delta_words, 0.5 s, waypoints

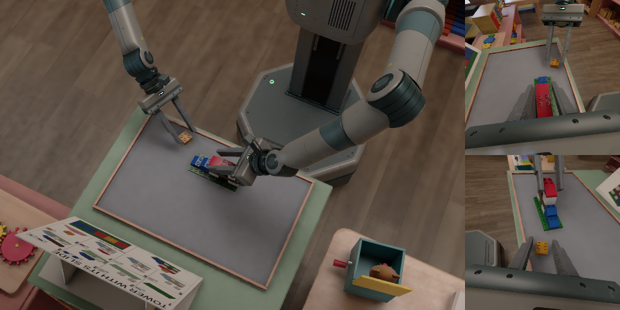R -127 1542 788, 49 68 -54, -74 0 -67, 46. L -26 1489 675, -65 68 33, 44 0 90, 45. Base. Camera 2365, 1 91 42, 100 -1 0

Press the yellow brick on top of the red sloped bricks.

R down 13 ccw 1 L right 0 tipright 1 B500500500
